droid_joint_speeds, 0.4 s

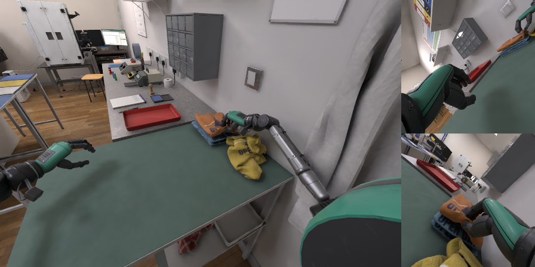R joints 19 40 9 83 63 -44 -29, 607 -454 978, 48 7 -87, 86 13 49, 0, tips 17 43 122, 21 59 126, 5 56 125, -12 51 122, -28 53 109. L joints 43 12 -8 57 90 -54 -77, 679 106 974, 43 -56 -71, -43 56 -71, 30, tips 15 -24 124, 21 -69 125, 4 -70 125, -12 -70 121, -27 -72 109. Torso joints 316. Base. Head -28 32. Camera 105 -42 1390, 72 -40 -57, -47 -88 3

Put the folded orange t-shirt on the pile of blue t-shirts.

[-0.16, -0.06, 0.08, 0.02, 0.12, 0.13, -0.17, 1.00, 0.000, 0.000, 0.000, 0.000, 0.000, 0.000, 0.000, 0.000, 0.000, 0.000, 0.000, 0.000, 0.000, 0.000, 0.000, 0.00, 0.00, 0.00, 0.00, 0.00, 0.00, 0.00, 0.69, 0.000, 0.000, 0.000, 0.000, 0.000, 0.000, 0.000, 0.000, 0.000, 0.000, 0.000, 0.000, 0.000, 0.000, 0.000, 0.000, 0.000, 0.000, 0.000, 0.00, 0.00]
